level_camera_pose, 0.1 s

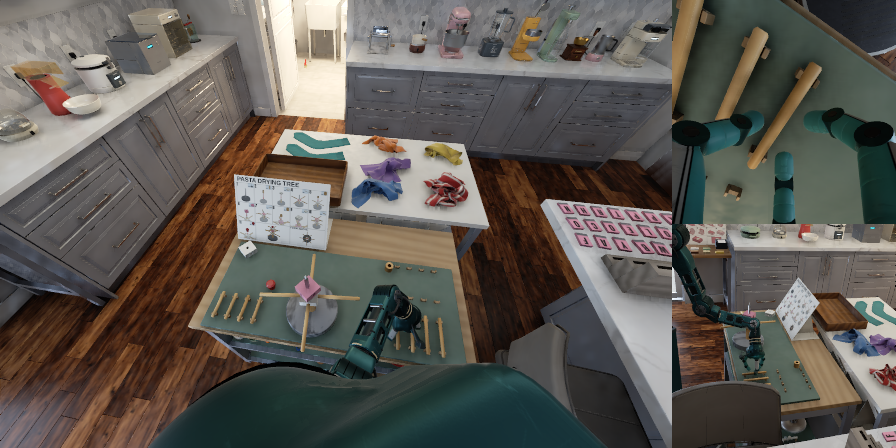R 212 887 272, 0 100 0, -99 0 16, 42, tips 0 -29 152, 25 14 152, -25 15 152. Base. Head -35 50. Camera 935, 0 77 64, 100 0 0
R553722318500600500401500516042t500500500i500500500m500500500 B500500500 E500500

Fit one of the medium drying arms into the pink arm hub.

R553724318500600500401500516038t500501500m502499500
